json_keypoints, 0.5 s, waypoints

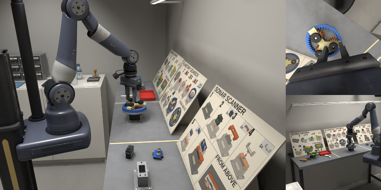R 411 65 107, -1 0 -100, -48 88 1, 37. Base. Camera 71 -1026 529, 33 88 -33, 94 -35 -1
{"arm": {"points": [411.6, 64.3, 226.8, 424.5, 39.7, 106.6, 397.5, 89.6, 106.9]}, "base": [0.0, 0.0, 0.000]}

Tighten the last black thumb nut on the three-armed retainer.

{"arm": {"points": [409.9, 65.7, 224.8, 435.8, 55.7, 104.6, 382.5, 75.0, 104.9]}, "base": [0.1, -0.7, 0.000]}
